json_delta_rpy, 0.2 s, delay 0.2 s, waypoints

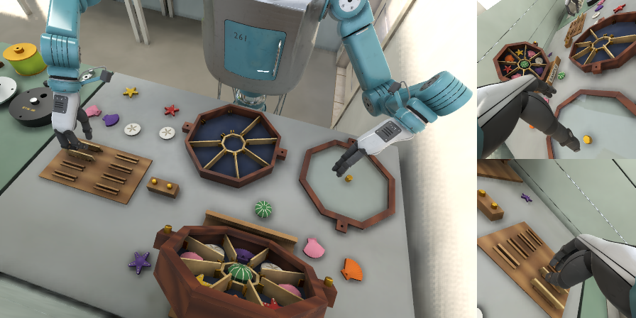R 604 -355 82, 0 1 -100, 100 9 0, 16, tips 15 31 125, 21 62 125, 4 62 125. L 480 354 132, 0 0 -100, -71 71 0, 96, tips 15 12 123, 21 -106 124, 4 -106 125. Base. Camera 885 115 629, -54 -8 -84, -26 96 7

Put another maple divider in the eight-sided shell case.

{"right": {"position": {"x": 16.1, "y": -25.6, "z": -14.4}, "rotation": {"roll": -0.3, "pitch": 0.0, "yaw": -5.2}, "thumb": {"thumb_x": 0.1, "thumb_y": 0.4, "thumb_z": 0.0}, "middle": {"middle_x": 0.0, "middle_y": -0.4, "middle_z": 0.0}}, "left": {"position": {"x": -0.1, "y": 0.0, "z": 0.0}, "rotation": {"roll": 0.0, "pitch": 0.3, "yaw": 0.4}}, "base": {"forward": 0.1, "left": 0.7, "turn_left": 0.0}}
